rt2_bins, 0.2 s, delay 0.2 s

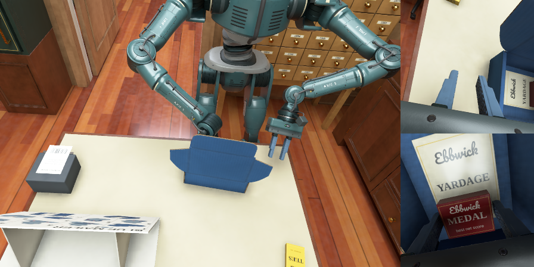R 467 -152 26, 0 1 -100, 99 -15 0, 77. L 478 88 119, 62 -17 -77, -14 -98 10, 30. Base. Camera 1026 -233 809, -67 6 -74, 0 100 8

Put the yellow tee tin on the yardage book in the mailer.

0 128 128 135 128 128 128 59 133 135 127 128 130 128 175 128 128 128
